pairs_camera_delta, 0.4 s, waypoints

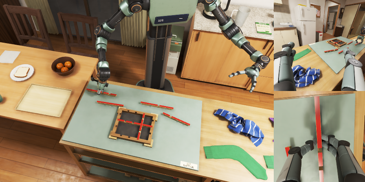R -278 5 1575, -27 53 81, 25 -77 58, 7, tips 0 -13 146, 12 12 147, -12 12 147. L 651 -53 1307, -75 58 -31, -66 -61 45, 126, tips 0 75 145, 12 -74 147, -12 -74 147. Base. Camera 1290, 0 -61 -80

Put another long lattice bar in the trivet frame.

R: position x=+0 y=-10 z=-14 rotation rx=+0.0 ry=+0.2 rz=+0.2 grip=-7 thumb thumb_x=+0 thumb_y=+27 thumb_z=-16 index index_x=+0 index_y=-22 index_z=-11 middle middle_x=+0 middle_y=-21 middle_z=-11 | L: position x=+0 y=+0 z=+0 rotation rx=+0.0 ry=+0.1 rz=+0.0 | base forward=+0 left=+0 turn_left=+0.0
